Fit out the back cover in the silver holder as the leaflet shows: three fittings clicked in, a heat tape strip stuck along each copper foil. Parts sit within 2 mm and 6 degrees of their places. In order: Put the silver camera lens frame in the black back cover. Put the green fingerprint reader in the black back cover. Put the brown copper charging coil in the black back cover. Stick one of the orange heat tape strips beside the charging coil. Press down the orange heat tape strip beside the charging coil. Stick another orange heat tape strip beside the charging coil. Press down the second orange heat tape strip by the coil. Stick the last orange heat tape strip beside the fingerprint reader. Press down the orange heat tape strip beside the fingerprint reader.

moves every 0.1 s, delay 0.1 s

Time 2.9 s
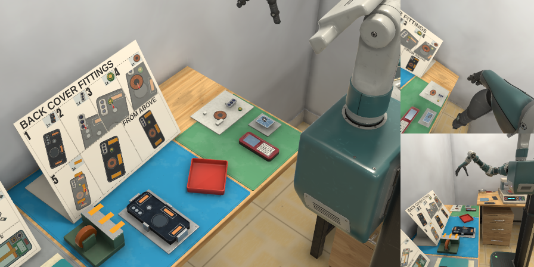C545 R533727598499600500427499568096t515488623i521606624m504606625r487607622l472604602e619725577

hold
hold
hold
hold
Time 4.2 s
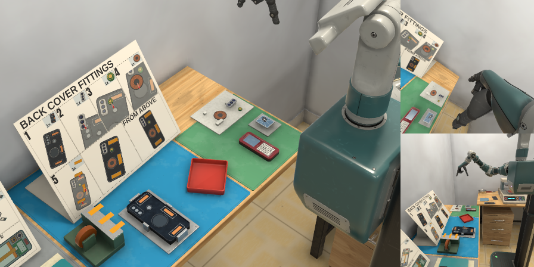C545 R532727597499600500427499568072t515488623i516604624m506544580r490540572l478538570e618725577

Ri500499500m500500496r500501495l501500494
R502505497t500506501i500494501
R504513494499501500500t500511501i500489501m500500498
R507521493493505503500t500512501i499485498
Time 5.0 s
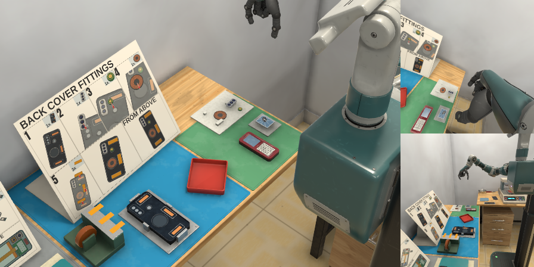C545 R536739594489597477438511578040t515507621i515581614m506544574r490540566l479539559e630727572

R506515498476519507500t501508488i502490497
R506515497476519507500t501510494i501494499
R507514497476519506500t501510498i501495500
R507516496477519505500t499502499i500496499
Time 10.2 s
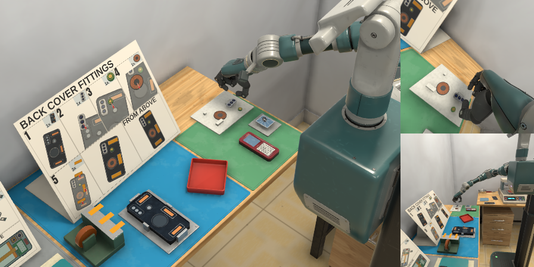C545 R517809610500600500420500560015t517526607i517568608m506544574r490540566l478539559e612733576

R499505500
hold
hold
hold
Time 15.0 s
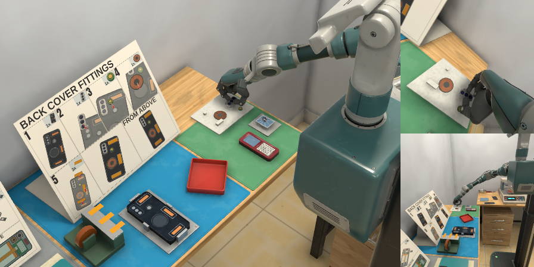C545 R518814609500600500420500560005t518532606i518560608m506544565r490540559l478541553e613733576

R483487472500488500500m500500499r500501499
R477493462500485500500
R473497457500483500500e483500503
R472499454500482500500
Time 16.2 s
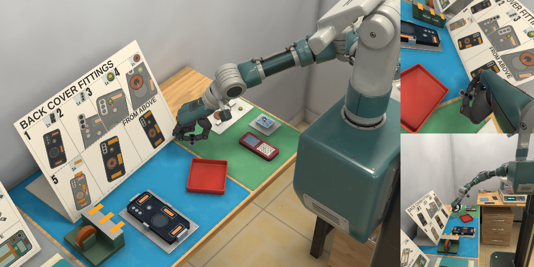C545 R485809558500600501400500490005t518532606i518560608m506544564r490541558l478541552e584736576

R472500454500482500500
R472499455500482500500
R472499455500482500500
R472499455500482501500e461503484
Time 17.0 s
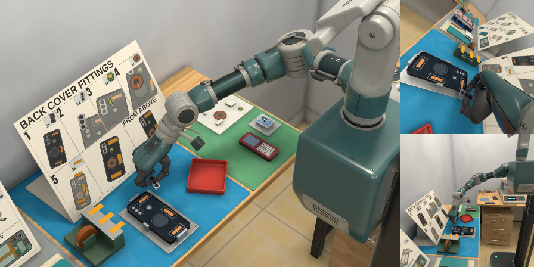C545 R460809520500600500420500440005t518532606i518560608m506544564r490541558l478541552e550740562

R482505469500487500500t499502499i501496498r499501499e473509475
R488509480500491501500
R494511488
R498508495500499500500
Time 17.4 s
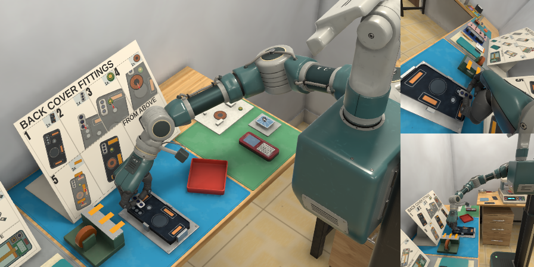C545 R453812508500600500432500427005t517532607i518560608m506544564r490542557l478541552e542744553

R500503498
hold
hold
hold
R500500499499500499500
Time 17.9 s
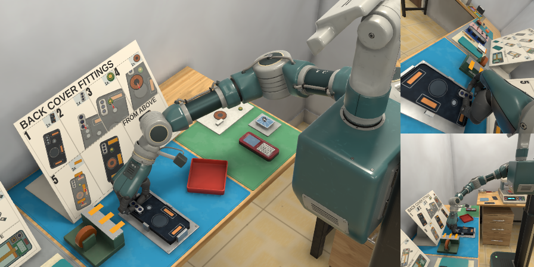C545 R453814508500600500432500427005t517532607i518560608m506544564r489542557l478541552e542745553

R500501499498501496500
R499501498497502494500
R498501498497502493500
R499502498497502494500
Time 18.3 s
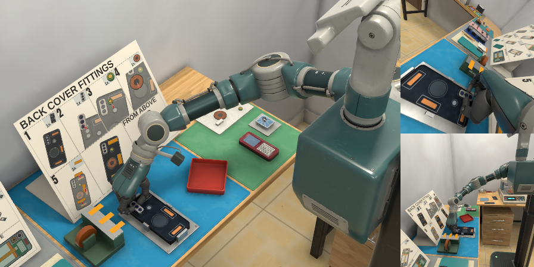C545 R453814507505600497431502428005t517532607i518560608m506544564r490542557l478541552e540745551

R500502498498501496500
R501503499
R501504499
hold
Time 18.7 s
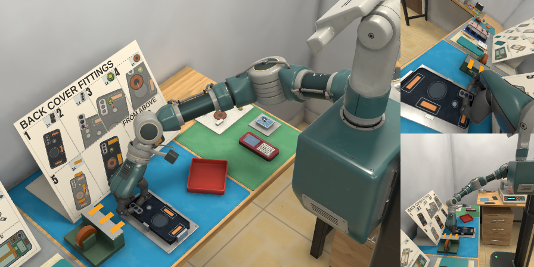C545 R453815507512599494430504429005t517532607i518560608m506544564r489542557l478541552e539746549

hold
Ri500497499
Rt500501500i500499500
Rt500499500i500501500
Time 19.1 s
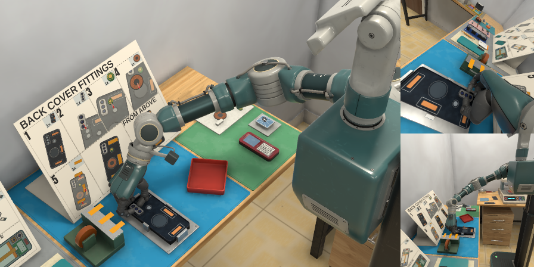C545 R453816507512599494430504429005t517532607i518560608m506544564r490542557l478541552e539746549

R500500499500501500500t500498500i500502500
Rt500497500i500503500
Rt500497500i500503500
Rt500497500i500504500
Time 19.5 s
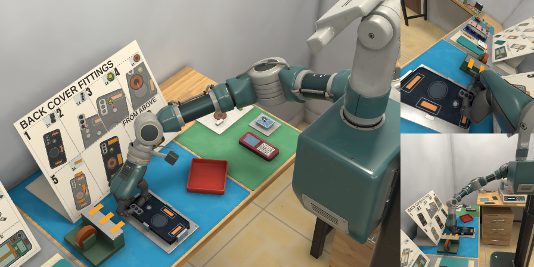C545 R453816507511599494429504429008t517530607i518561607m506544564r489542557l478541552e539746549

Ri500504500
Ri499503500m500499502r500500502l500500502
Rm500499505
hold
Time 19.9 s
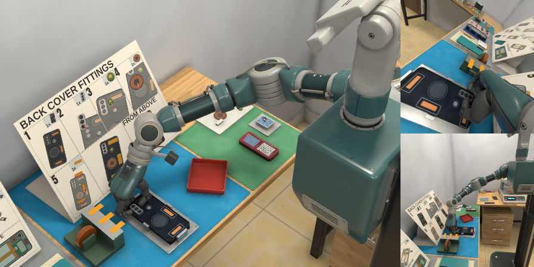C545 R453816507512599494429504429013t517527607i518566607m506544565r490542558l478541553e539746549

R500497499r500500502l500500502
R500495499
R501496499m500500502r500500502
Rm500500504r500500502l500500502
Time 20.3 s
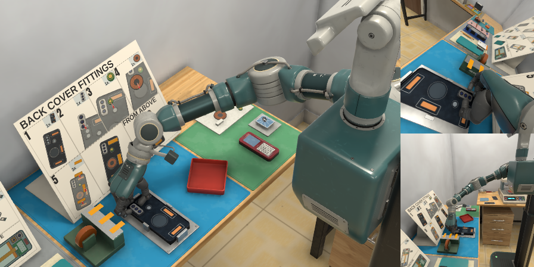C545 R453815507512599494429504429013t517527607i517566607m506543569r490542560l478541555e539746549

Rm500500504
Rr500500502
Rm500500502r500500502l501500501
Rl501500501
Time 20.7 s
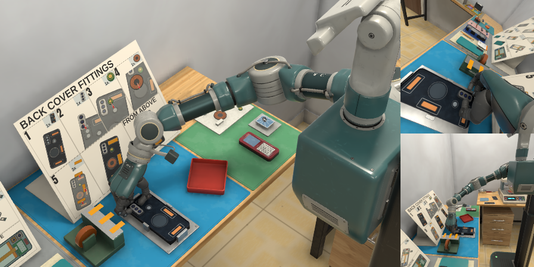C545 R453815507511599494429504429013t517527607i517566607m506543574r490542564l478541557e539746549

Rr500500502
Rr500499501l500499501
Rt500503499i500498500r500498502l501498502
Rt500505500i500496501
Ri500495501
Rt500503500i500495500
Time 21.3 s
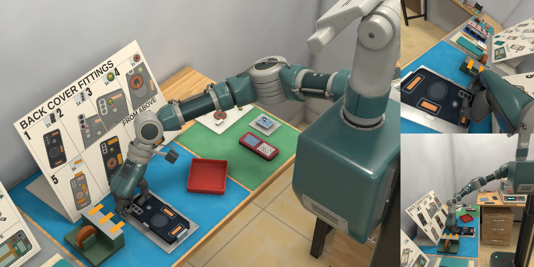C545 R453815507512599494429504429007t517531607i518563608m506543574r490540566l479539559e539746549

Rt500502500i501494500
Ri501494500
Rt500502500i501495500
Rt500503500i500494500
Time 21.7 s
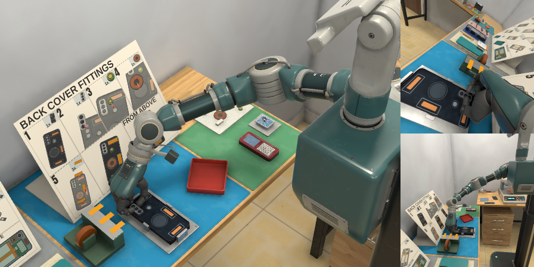C545 R453815507512599494429504429002t517533607i519557608m506543574r490540566l479539560e539746549

Ri500494499
Rt500503499
Rt500503499
Rt500503500i500499500
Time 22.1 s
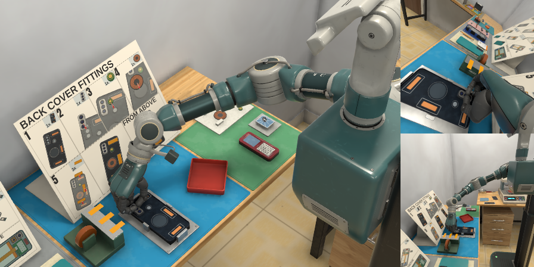C545 R453815507512599494429504429000t517537606i519552608m506543574r490540566l479539560e539746549

Rt500504500
R500499499501500502500t500504500
R501499499502500504500t500505500
R502499499503500505500t501502499i501497498m500500499r500500499l500500499
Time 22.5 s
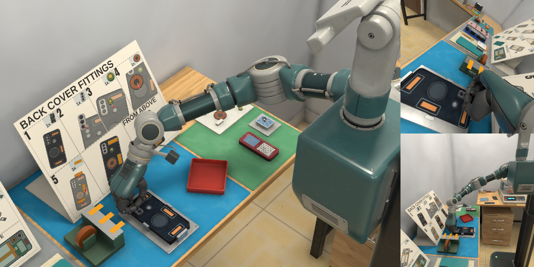C545 R453814507509599495429503429000t517540607i519552609m506543574r490540566l479539560e540746550

R502499498504500506500m500500497r500500497l500500498
R501499498504500506500t501501498l500500497
R501500499502500505500m500500497r500500497e503497505
R501503499t500502499m500500497r500501498l501501498
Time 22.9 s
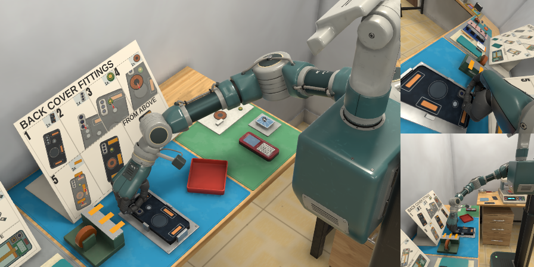C545 R453814507500600500429500429000t518540606i520551608m506543571r490540563l479539557e542745553

R500506499r500501498
R500508498l500501499
R501510498t500505498i500496498
R501513499t501510495i501491495m500501499r500501499l500500499
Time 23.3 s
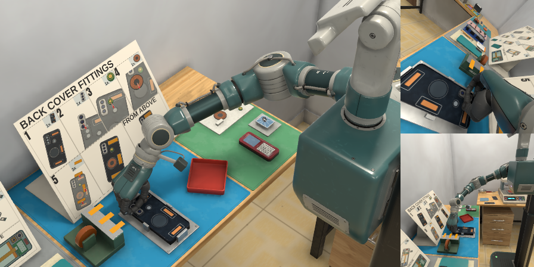C545 R452816507499600499429499430000t517540605i520550606m506543569r490541561l478540555e542745552

R501516499501500499500t503515492i503487492m500501498r500501498l500501498
R501519499m500500497r500501497
R502521500m500500497l501501498
R502521500m500500497r500501497l500501498
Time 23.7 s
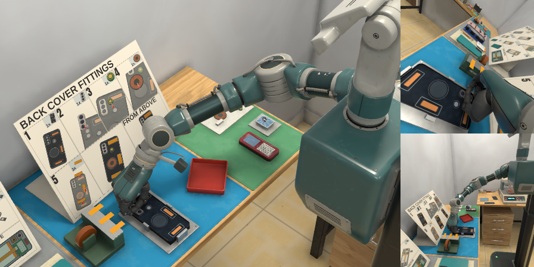C545 R452816507499600499429498430000t517539604i520550605m506544566r490542559l478541553e541746551

Rl500501498
Rm500501498r500501498
R502519500
R502513500
R502505500m500500499
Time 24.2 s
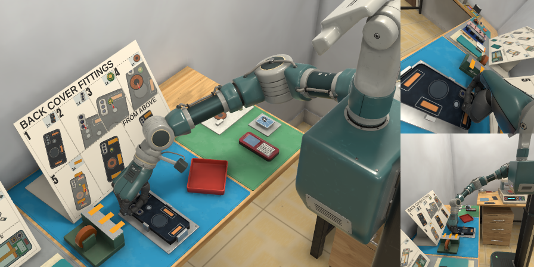C545 R452816507499600499429498429000t517539604i520549605m506545563r490543556l478542551e541747551

R502497500
R501490500
R501485499t503515491
R502484498i503487491
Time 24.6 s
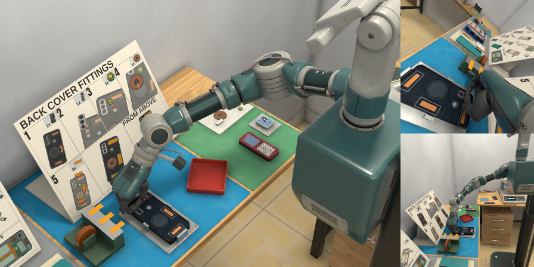C545 R452814507500600500429500429000t517540606i519550607m506545563r490543556l478542551e542745553

R502490499
hold
hold
R505498505500501500500
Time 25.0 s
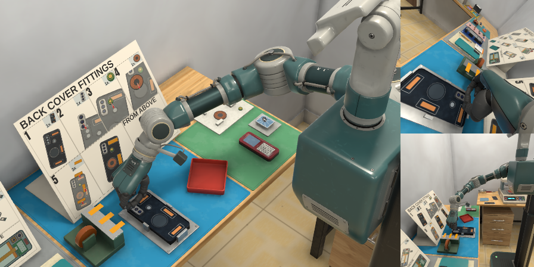C545 R453810507500600500429500430000t517540606i520550607m506545563r490543556l478542551e542743554

R512497514500502500500t502511493i502491493m500500502r500500501l501499501
R520498526500504500500t501500497i500503498m500500504r500500503l500499501
R526500535500505500500t500489501i498515501m500500507r500498504l501497505
R530500540500506500500t500486502i498517501m500499509r500498508l501498506e535495525
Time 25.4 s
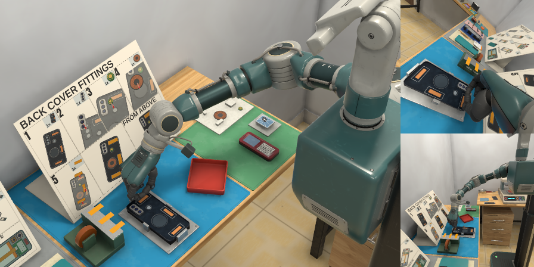C545 R460809518500600500425500433000t517539604i519554606m506545567r490542559l478540553e552742562

R532500542500506500500
R532500543500506500500t500494500m500499505r500499505l500500503
R532500542500506499500t500499499l500500502
R531499542500506499500e538494515
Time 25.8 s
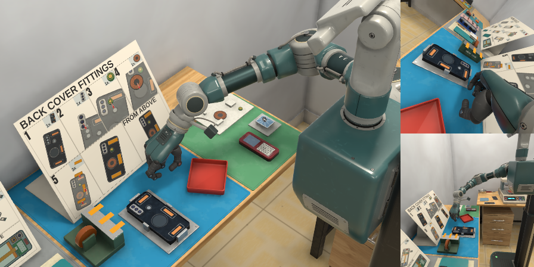C545 R474809537500600500420500441014t517527606i518567607m506543574r490540566l479539559e569740571

R531500543500506500500i500499500e536495512
R532501543500506500500e537496510
R532501543500506499500e536497507
R531500542500506499500e534496505
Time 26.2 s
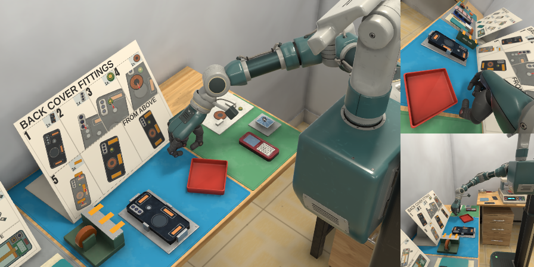C545 R488809556500600500414500448013t517527606i518567607m506543575r490540566l479539559e586738576

R531499543501506500500e532495504
R532500543501506500500e532497502
R532500543500506500500e528497501
R531500543500506499500
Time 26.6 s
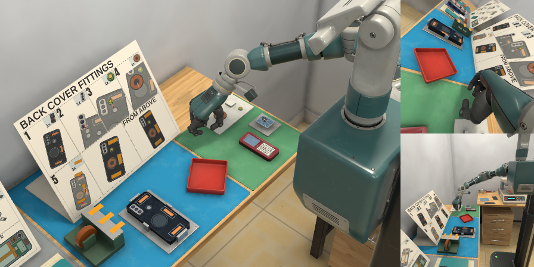C545 R502810575500600500410500456013t517527606i518567607m506543575r490540566l479539559e599736577

R531499543500506500500
R531499542500506500500
R532501542500506500500
R529505540501506500500e512499498
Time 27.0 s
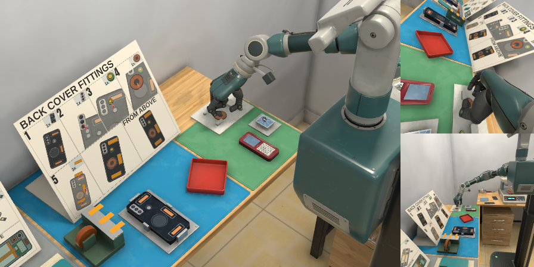C545 R516809595499600499407499464013t517527606i518567607m506543575r490540566l479539559e609735576

R525510534501506499500e505502499
R516513522e499505499
R509515510500502500500
R503510503
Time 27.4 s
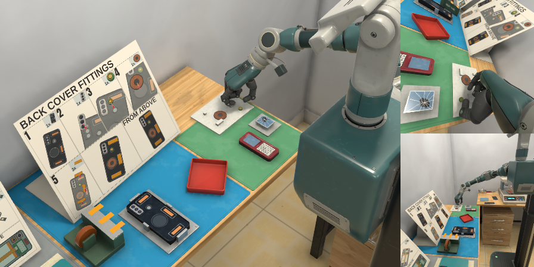C545 R524815605500600499405500470013t517527606i518567607m506543575r490540566l479539559e610737576

hold
hold
hold
hold
hold
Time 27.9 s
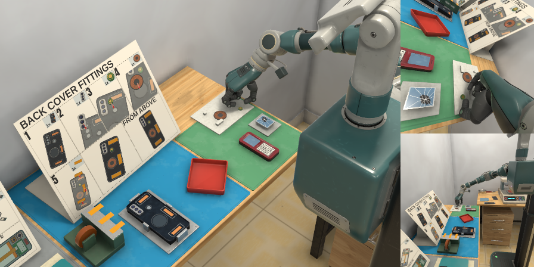C545 R524816606500600500405500470013t517527606i518567607m506543575r490540566l479539559e610737576

hold
hold
R499498498
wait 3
R501504498
R501508498
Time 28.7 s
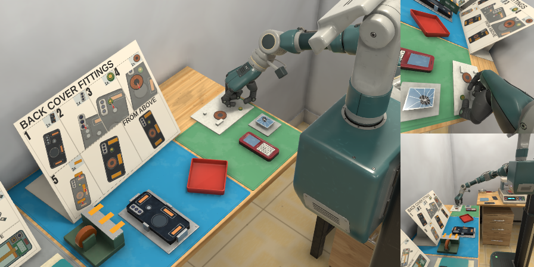C545 R524816606500600500405500470013t517527606i518567607m506543575r490540566l479539559e610737576

R501508499
R501506499
R501505499
R500504498
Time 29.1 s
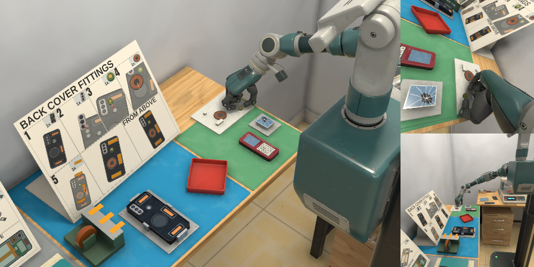C545 R524820606500600500405500470013t517527606i518567607m506543575r490540566l479539559e609739575

R500502498
hold
R500500499
hold
hold
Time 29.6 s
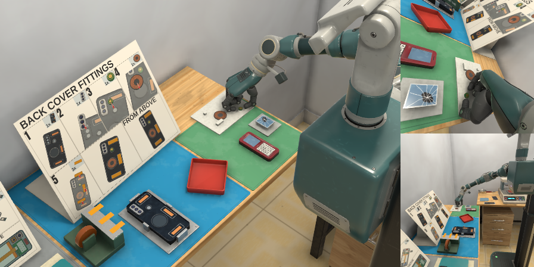C545 R524821606500600500405500470012t517527606i517566607m507543575r490540566l479539559e609740575

Ri499500501
R500501498
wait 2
Rt500502501i500498501
Rt500505501i500496501
hold
Ri500495500
Ri501495500
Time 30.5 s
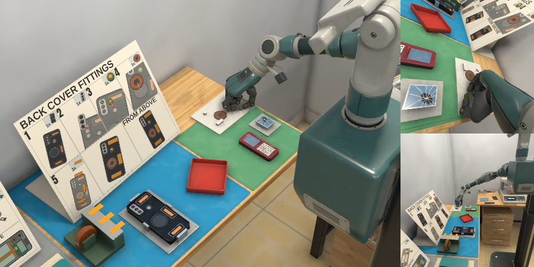C545 R524820606500600500404499470007t517531607i518562608m507543575r490540566l479539559e609740575

Rt501502500i501495500
Rt500503500i500495500
Rt500503500i500495500
Rt500503500i500495500
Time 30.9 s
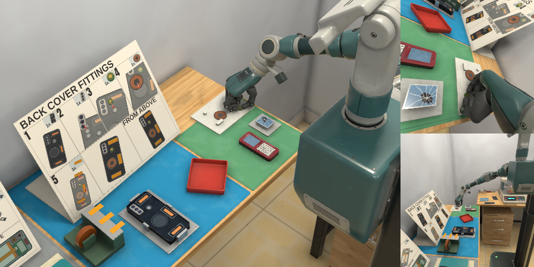C545 R524820606500600500404500470003t517533607i518558608m507543575r490540566l479539559e609740575

Rt500500499i500499499m500500499
Rt501503498i501497498m500500497r500500497l500500498
hold
Rt501504498i501496498m500500497r500500497l501500497
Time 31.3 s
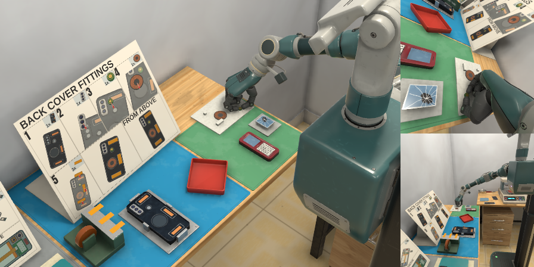C545 R524821606500600500405499470002t518534606i519557607m507543572r490540564l479539558e609740575

Ri500496499m500500497r500500497
Rm500500497r500500497l501501498
Rm500500497r500500497l500500498
hold
